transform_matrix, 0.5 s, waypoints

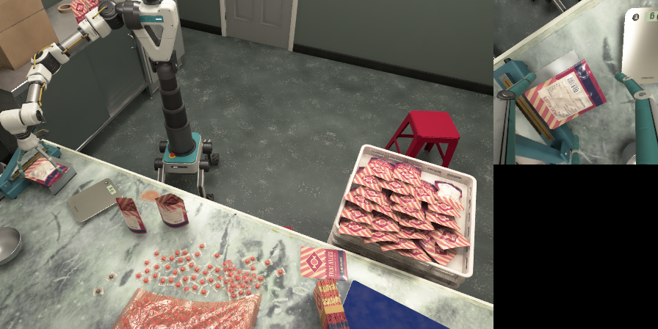R 626 -477 126, 0 0 -100, 99 16 0, 175, tips 0 -97 199, 83 48 199, -84 48 199. Base. Camera 1644 527 1349, -66 -3 -75, -5 100 0
matrix: -0.161 0.987 -0.001 0.626 0.987 0.161 0.003 -0.477 0.004 0.000 -1.000 0.126; gripper: 0.175; thumb: 0.000 -0.097 0.199; index: 0.083 0.048 0.199; middle: -0.084 0.048 0.199
base: 0.000 0.000 0.000

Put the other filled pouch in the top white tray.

matrix: -0.158 0.988 0.002 0.626 0.988 0.158 0.001 -0.478 0.000 0.002 -1.000 0.081; index: 0.083 0.048 0.200
